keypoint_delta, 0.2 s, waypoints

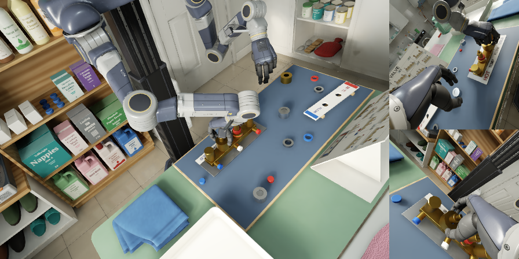R -53 697 591, 0 100 0, -78 0 62, 45, tips 15 16 125, 24 76 126, 6 76 126, -10 40 66, -21 39 59. L 126 591 787, 0 100 -1, -11 1 99, 38, tips 15 -20 124, 24 -73 125, 6 -74 125, -10 -41 66, -21 -39 59. Base. Camera 780, -16 71 68, 98 22 0

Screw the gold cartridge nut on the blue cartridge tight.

R500500499483501508518501494t504540487i498480495m499481493r500500497l501501497 L501500500498500505500501496t500501500i500500500m500499500r500500500l500500501 B500500500
